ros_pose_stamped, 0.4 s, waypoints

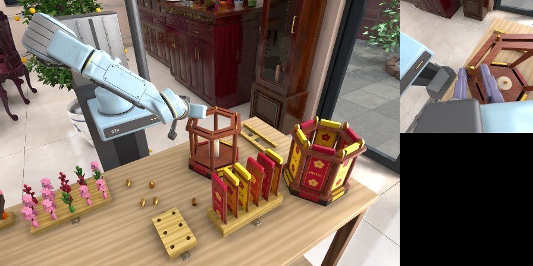R 432 190 198, -54 66 -53, 77 64 1, 24. Camera 1103 -141 615, -72 39 -57, 50 87 -4
pose: {position: {x: 0.4318, y: 0.1901, z: 0.1980}, orientation: {x: -0.371, y: -0.792, z: -0.211, w: 0.437}}
gripper: {position: 0.0239}

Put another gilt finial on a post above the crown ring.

pose: {position: {x: 0.4293, y: 0.1857, z: 0.2280}, orientation: {x: -0.373, y: -0.791, z: -0.207, w: 0.438}}
gripper: {position: 0.0300}
